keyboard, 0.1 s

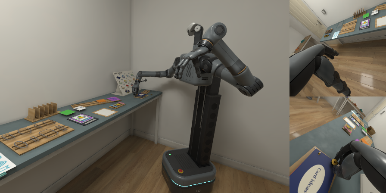R -87 420 1610, 0 100 0, -43 -1 -90, 12, tips 18 37 120, 25 67 124, 6 64 123, -13 40 63. L 212 81 693, 0 100 0, 97 0 25, 96, tips 17 13 122, 29 -106 123, 6 -107 125, -18 -107 121. Base. Camera 1257, 1 27 96, 100 -3 0

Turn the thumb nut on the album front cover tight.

R> d1 q6 x5 thumb 0 -2 1 index 1 3 2
